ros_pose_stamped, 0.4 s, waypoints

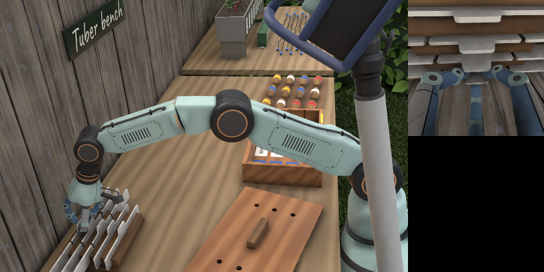R 661 285 65, 28 12 -95, 32 92 21, 23, tips 0 -20 147, 17 10 147, -17 10 147. Base. Camera -81 975 846, 39 -77 -50, -91 -40 -9
pose: {position: {x: 0.6611, y: 0.2850, z: 0.0653}, orientation: {x: 0.174, y: 0.972, z: 0.085, w: 0.131}}
gripper: {position: 0.0233}
thumb: {thumb_x: 0.0000, thumb_y: -0.0197, thumb_z: 0.1466}
index: {index_x: 0.0170, index_y: 0.0099, index_z: 0.1466}
middle: {middle_x: -0.0170, middle_y: 0.0098, middle_z: 0.1466}
base: {forward: 0.0000, left: 0.0000, turn_left: 0.000}

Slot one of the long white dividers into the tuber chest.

pose: {position: {x: 0.6611, y: 0.2851, z: 0.0655}, orientation: {x: 0.174, y: 0.972, z: 0.085, w: 0.131}}
gripper: {position: 0.0071}
thumb: {thumb_x: 0.0000, thumb_y: -0.0106, thumb_z: 0.1467}
index: {index_x: 0.0102, index_y: 0.0053, index_z: 0.1467}
middle: {middle_x: -0.0098, middle_y: 0.0056, middle_z: 0.1467}
base: {forward: -0.0001, left: -0.0001, turn_left: 0.000}
